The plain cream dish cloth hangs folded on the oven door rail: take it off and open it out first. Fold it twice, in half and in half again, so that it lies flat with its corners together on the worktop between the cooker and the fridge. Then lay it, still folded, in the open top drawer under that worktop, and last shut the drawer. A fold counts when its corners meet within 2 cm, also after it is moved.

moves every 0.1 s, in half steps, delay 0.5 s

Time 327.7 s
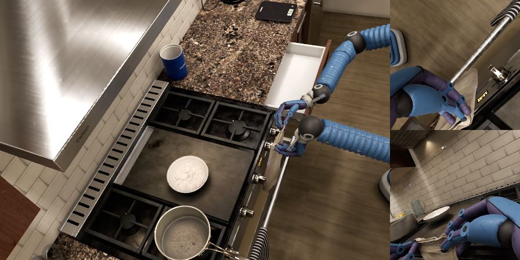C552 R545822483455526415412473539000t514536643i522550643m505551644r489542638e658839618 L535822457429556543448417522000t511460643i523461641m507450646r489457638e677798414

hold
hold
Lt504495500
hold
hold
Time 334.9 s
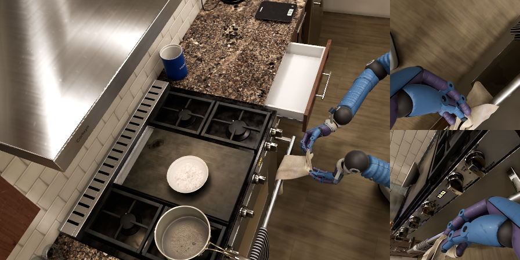C552 R571853469459498409418544536000t514536643i522550643m505550643r489542638e686877601 L569854441422543545460410517000t511460643i523461641m507451646r490457638e711852393

hold
hold
hold
hold
hold
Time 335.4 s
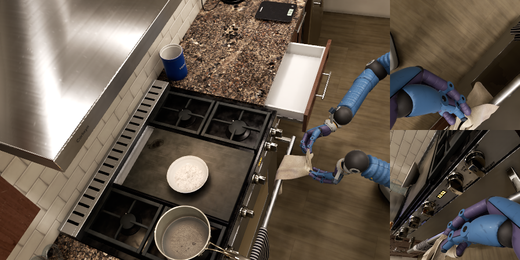C552 R571853469459498409418544536000t514536643i522550643m505550643r489542638e686877601 L569854441422543545460410517000t511460643i523461641m507451646r490457638e711852393

hold
hold
hold
hold
hold
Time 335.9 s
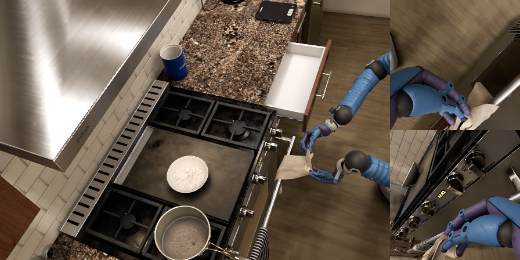C552 R571853469459498409418544536000t514536643i522550643m505550643r489542638e686877601 L569854441422543545460410517000t511460643i523461641m507451646r490457638e711852393

hold
hold
hold
Re511516481
Re528532463
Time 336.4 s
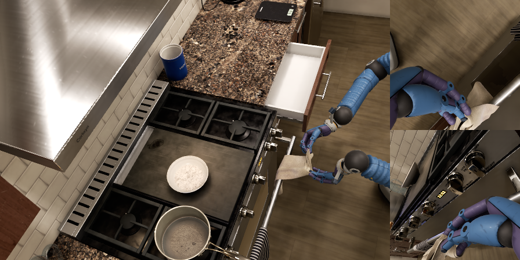C552 R571853469459498409418544536000t514536643i522550643m505550643r489542638e686877601 L569854441422543545460410517000t511460643i523461641m507451646r490457638e711852393

Re536538452
Re537536448
Re537536444
Re537534442
Re537532440
Re537530436
Re537526434
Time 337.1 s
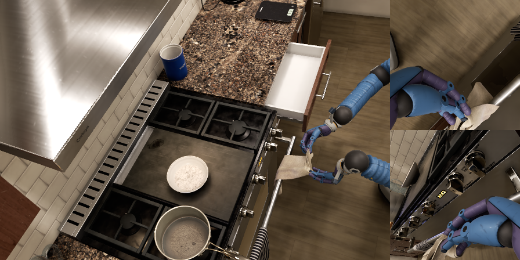C552 R571853469459498409418544536000t514536643i522550643m505550643r489542638e691882595 L569854441422543545460410517000t511460643i523461641m507451646r490457638e711852393

R502496500500502504500e535522440 L504498496
R510504497509502516500e530516468 L508506494500500504500
R518512495515500527500e528512495 L514518491502500508500
R520512495518500533500e524510505 L516522491505500510500
R520512495520500533500 L516520491505500510500
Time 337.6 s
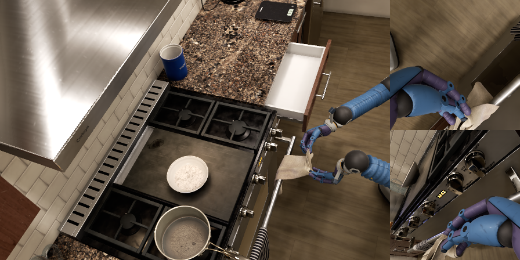C552 R571853469459498409418544536000t514536643i522550643m505550643r489542638e701891580 L569854441422543545460410517000t511460643i523461641m507451646r490457638e711852393

R522514495520500533500 L516522491504500508500
R522512493518500535500 L514522491505500510500
R522514493520500535500 L514522491503500510500
R522514493520500533500 L516522491503500510500
R522514493520498533500 L514522493505500510500
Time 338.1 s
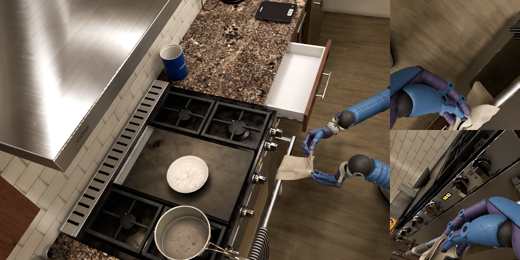C552 R574856468459500409411522540000t513536643i522550643m505550643r489542638e709895574 L571858440420538546465408515000t511460643i523461641m507450646r490457638e715856392

R520516495518498533500 L514524493505500510500e529532513
R518514495518500535500 L512522495504500508500e527534523
R516516495520502535500 L510520495502500508500e523532525
R514516497518504533500 L508518496502498508500
R514516497518504533500 L508518496502498508500
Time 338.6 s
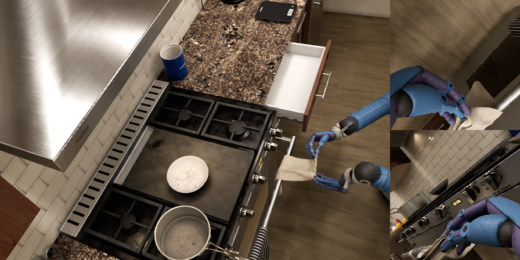C552 R579861467458505409409490541000t513536643i522550643m505550643r489542638e717898573 L574863439417531547472405512000t511460643i523461641m507450646r490457638e723863392

R514516497518504533500 L506518496502500508500
R512518497518504533500 L506518496502500506500
R510518497518504533500 L506518498504500506500
R510518497518504533500 L504516498504500508500
R510518497518504533500 L504516498502500508500
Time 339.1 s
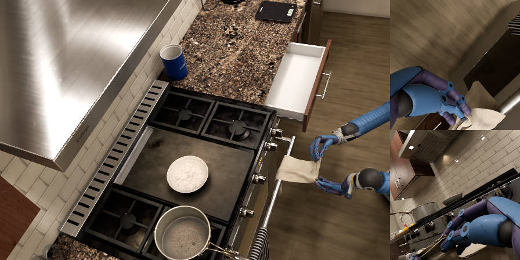C552 R583867465455508411420453537000t514536643i522550643m505550643r489542638e725900567 L576870438415522548479403509000t511460642i523461641m507450646r490457638e730871396

R512518497518504533500 L506518498502500506500
R510518499518504533500e499498486 L504518498502500506500
R510518499518504533500e490498503 L504516498502498508500
R510518499518504533500e485498511 L504516500502498508500
R510520499518504533500e486498509 L504516500502500506500
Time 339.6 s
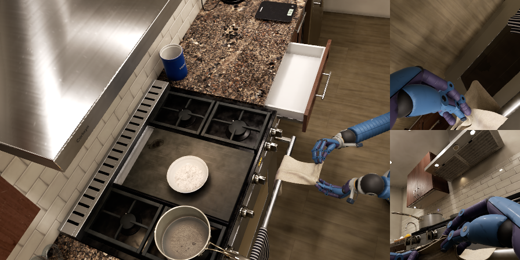C552 R585873464449508414440425528000t514537643i522550643m505550643r489542638e734902555 L577875437414515549486401506000t511459642i523461641m507450646r490458638e735875397

R508518500518504533500e486498501 L504516498502500506500
R508516500518504529500e488498497 L504514498502500506500
R506508500511502517500 L504508498
hold
R502496504
